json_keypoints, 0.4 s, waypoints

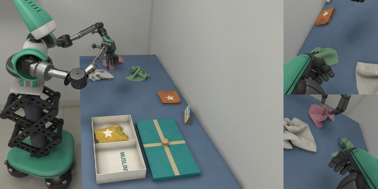R 538 10 200, -1 -2 -100, 40 92 -2, 66, tips 15 7 124, 21 88 125, 4 87 125, -12 87 121, -28 93 108. L 547 302 188, -4 2 -100, -75 66 4, 44, tips 15 -17 124, 21 -76 125, 4 -76 125, -13 -76 122, -28 -79 109. Base. Camera 384 -1653 990, 20 83 -52, 98 -20 7
{"right": {"points": [538.6, 12.0, 319.8, 520.6, -29.3, 200.6, 554.8, 49.6, 199.0], "thumb": [15.0, 6.5, 124.5], "index": [21.0, 88.0, 125.1], "middle": [4.1, 87.0, 125.1], "ring": [-12.3, 87.0, 121.3], "little": [-28.2, 92.7, 107.6]}, "left": {"points": [551.4, 299.4, 307.5, 522.8, 323.0, 189.0, 570.7, 280.9, 186.2], "thumb": [15.2, -17.4, 124.2], "index": [20.8, -76.2, 125.1], "middle": [4.0, -76.2, 125.0], "ring": [-12.7, -76.5, 121.6], "little": [-27.6, -78.8, 109.4]}, "base": [0.0, 0.0, 0.000]}

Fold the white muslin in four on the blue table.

{"right": {"points": [538.7, 64.0, 316.2, 518.2, 30.2, 197.8, 553.4, 89.6, 194.9], "thumb": [14.9, 12.3, 123.6], "index": [21.0, 80.2, 125.4], "middle": [4.1, 78.5, 125.2], "ring": [-12.3, 79.0, 121.4], "little": [-27.2, 84.5, 109.4]}, "left": {"points": [522.0, 343.3, 312.5, 482.6, 363.7, 196.5, 537.2, 331.5, 189.8], "thumb": [15.0, -16.6, 123.8], "index": [20.7, -76.8, 125.1], "middle": [4.0, -76.6, 125.0], "ring": [-12.6, -75.9, 121.6], "little": [-27.6, -79.0, 109.4]}}
